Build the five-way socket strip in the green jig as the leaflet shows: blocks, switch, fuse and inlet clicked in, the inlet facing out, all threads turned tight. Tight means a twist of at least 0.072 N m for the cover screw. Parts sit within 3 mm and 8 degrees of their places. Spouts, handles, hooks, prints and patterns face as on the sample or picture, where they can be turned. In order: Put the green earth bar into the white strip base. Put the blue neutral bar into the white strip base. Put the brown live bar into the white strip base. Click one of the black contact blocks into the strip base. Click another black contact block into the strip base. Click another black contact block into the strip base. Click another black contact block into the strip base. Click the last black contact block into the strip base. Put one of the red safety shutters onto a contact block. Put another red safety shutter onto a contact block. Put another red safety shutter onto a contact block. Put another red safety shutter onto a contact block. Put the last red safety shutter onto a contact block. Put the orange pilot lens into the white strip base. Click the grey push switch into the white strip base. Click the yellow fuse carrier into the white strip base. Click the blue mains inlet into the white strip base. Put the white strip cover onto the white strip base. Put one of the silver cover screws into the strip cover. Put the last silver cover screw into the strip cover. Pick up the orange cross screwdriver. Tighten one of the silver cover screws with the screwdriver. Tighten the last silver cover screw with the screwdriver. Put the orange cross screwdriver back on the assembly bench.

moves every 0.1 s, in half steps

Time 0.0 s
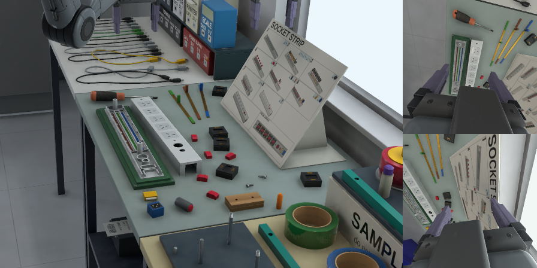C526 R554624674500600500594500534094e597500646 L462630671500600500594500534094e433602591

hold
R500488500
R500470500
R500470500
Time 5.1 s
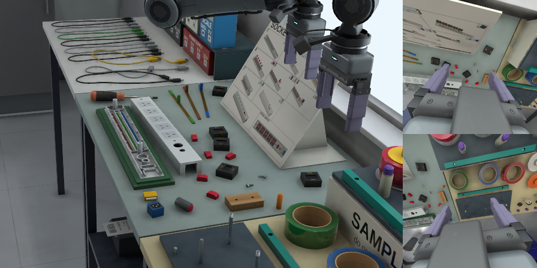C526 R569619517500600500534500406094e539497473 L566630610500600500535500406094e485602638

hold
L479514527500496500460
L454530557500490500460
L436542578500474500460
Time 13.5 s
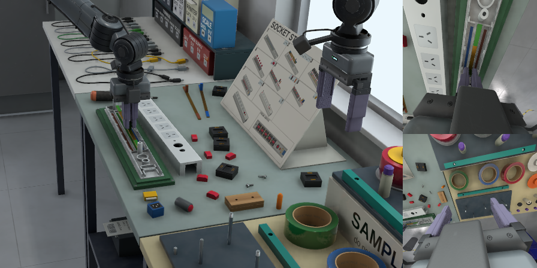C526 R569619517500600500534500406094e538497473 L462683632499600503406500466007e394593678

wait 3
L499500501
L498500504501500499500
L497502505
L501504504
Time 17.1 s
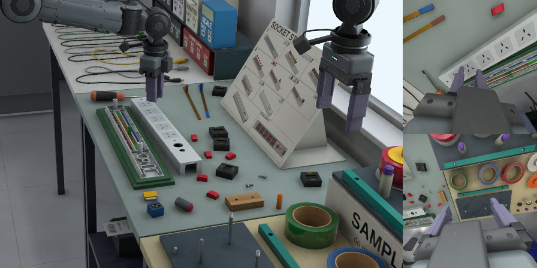C526 R569619517500600500534500406094e538497473 L476675661500600500462500408027e397599624

L542502578501422501500
L542502575500422500500
L541502573501422499500
L540502575501422499500
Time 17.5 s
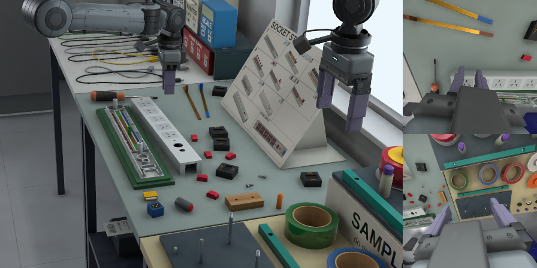C526 R569619517500600500534500406094e538497473 L486676680500600500528500404027e414607624

L540502575500422500500
L541502573500422500500
L540502575501424501500
L538502576501424501500
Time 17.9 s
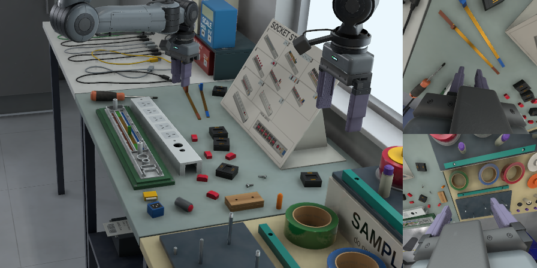C526 R569619517500600500534500406094e538497473 L495677696500600500578500437027e428613633

L540502575500422500500
L541502573501422499500
L541502576501426499500
L543504585500432500500
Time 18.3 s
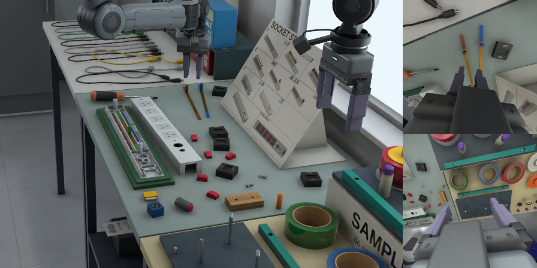C526 R569619517500600500534500406094e538497473 L502677711500600500599500484027e443615646

L545510583500446500500
L533518561501470501500
L517522531500490500500
L504514510
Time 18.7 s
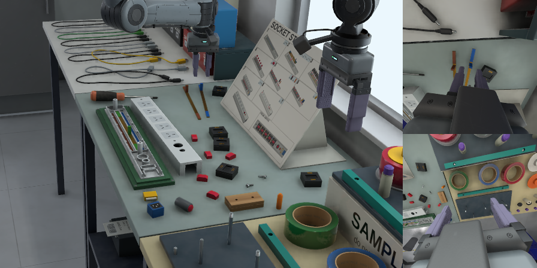C526 R569619517500600500534500406094e538497473 L509681725500600499599500511027e456612656

L501504501
hold
hold
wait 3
L500516500
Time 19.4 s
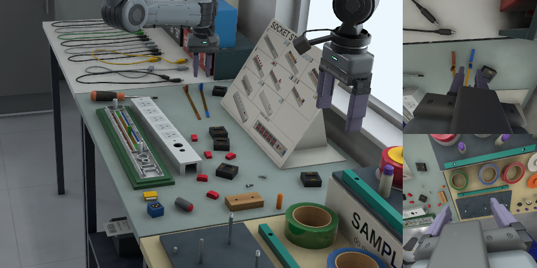C526 R569619517500600500534500406094e538497473 L509681725500600500599500511027e456612656

L501532499501500501500
L503538497
L503536497
L501526499
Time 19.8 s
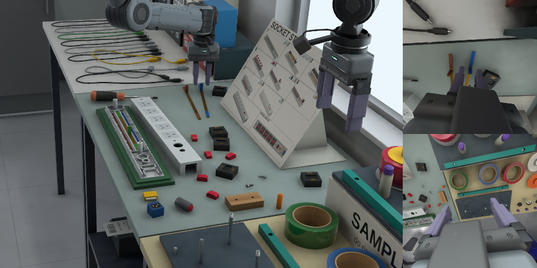C526 R569619517500600500534500406094e538497473 L510689725500600500599500511027e459612655

L501516499
hold
L500502500
L500500500501500499472
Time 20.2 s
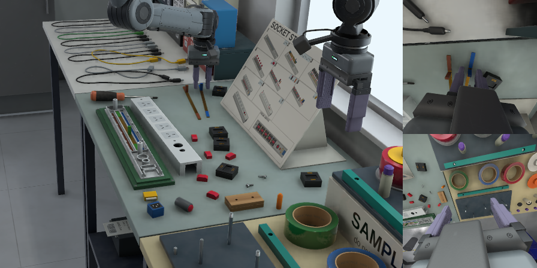C526 R569619517500600500534500406094e538497473 L510691725500600500599500511027e460612655

hold
hold
hold
hold
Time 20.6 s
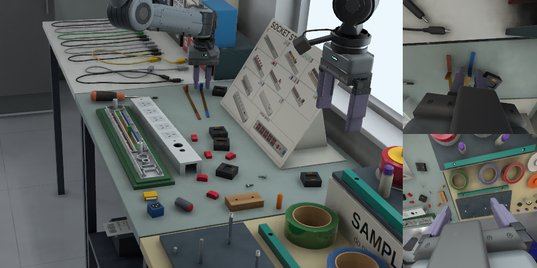C526 R569619517500600500534500406094e538497473 L510691725500600501599500511019e460612655

hold
hold
hold
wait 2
L500462500
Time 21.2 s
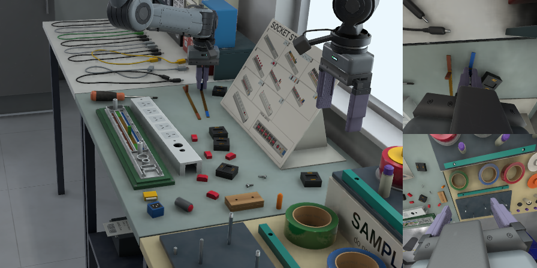C526 R569619517500600500534500406094e538497473 L510690724500600501599500511007e460612655

L496424496499502501500
L486414469499512501500
L475424439499526501500
L468454422499544501500
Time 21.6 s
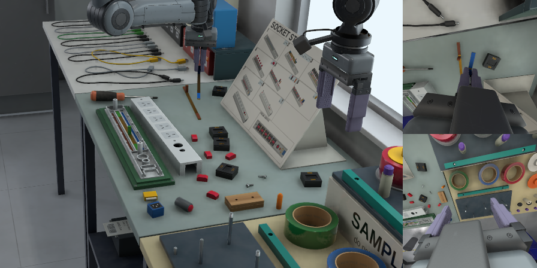C526 R569619517500600500534500406094e539497473 L506673716500600501600500496007e447614653

L469482423497558500500
L472496426497562500500
L473502430500562500500
L471504432500562500500
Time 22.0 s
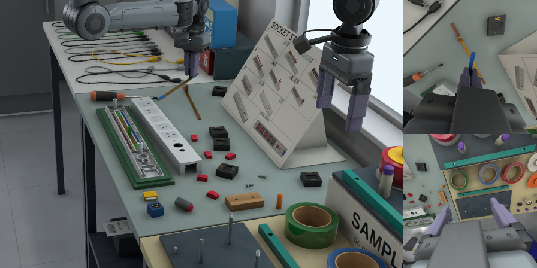C526 R569619517500600500534500406094e538497473 L500672700500600501587500451007e434614642

L473502433499562501500
L473502433499562501500
L473504433500562500500
L471504432500560500500
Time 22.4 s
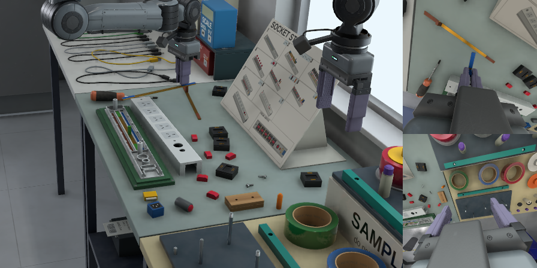C526 R569619517500600500534500406094e539497473 L494673685500600501554501416007e422612634

L473502433499560501500
L474502435499562501500
L473502433500562500500
L471502432500562500500
